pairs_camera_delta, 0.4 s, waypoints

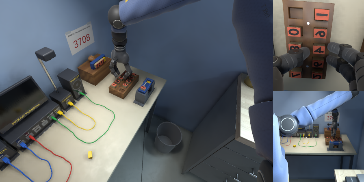R -98 -103 863, -6 68 73, -88 -38 29, 34, tips 0 -29 177, 15 28 178, -15 28 178. Base. Camera 665, 6 -67 -74

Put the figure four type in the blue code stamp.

position x=-1 y=+11 z=+12 rotation rx=+0.0 ry=+0.0 rz=+0.0 thumb thumb_x=+0 thumb_y=+1 thumb_z=+0 index index_x=+0 index_y=+0 index_z=+0 middle middle_x=+0 middle_y=+0 middle_z=+0 | base forward=+0 left=+0 turn_left=+0.0
